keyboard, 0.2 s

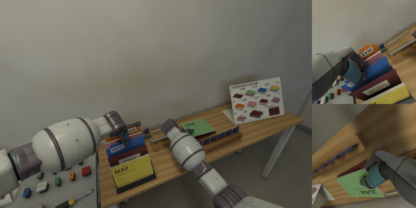R 171 759 744, 70 26 67, -14 96 -23, 12, tips 21 42 154, 34 75 155, 9 75 153. L -230 602 552, 0 100 -5, 35 -5 -94, 0, tips 22 -49 152, 33 -67 153, 9 -65 154. Base. Camera 822, -6 55 83, 99 10 0

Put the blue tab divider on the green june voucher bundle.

R> a1 f6 s2 k5 j8 z20 thumb 0 -4 -1 index 0 8 -1 middle 0 5 1 L> a3 r31 w7 k3 l1
